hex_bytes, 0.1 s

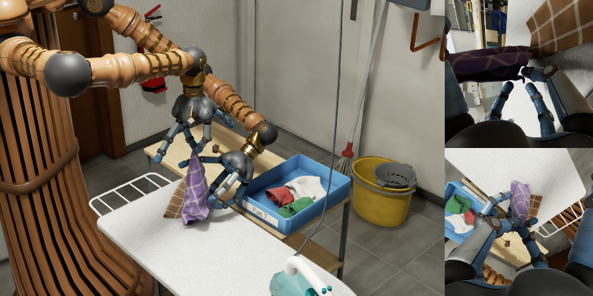R -100 964 1610, 0 100 1, -68 -1 73, 0, tips 0 -11 179, 146 0 157, 0 6 175, -146 0 157. L -62 1161 1619, -65 50 -57, -31 51 80, 30, tips 0 20 179, 139 0 161, 0 -30 179, -35 0 179. Base. Camera 2124, -1 52 86, 100 2 0

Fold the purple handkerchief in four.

800800800800800800FFF8008008008008008008008008008008008007FD7F4830800800800D87800800800800800800800800800800800800800800800
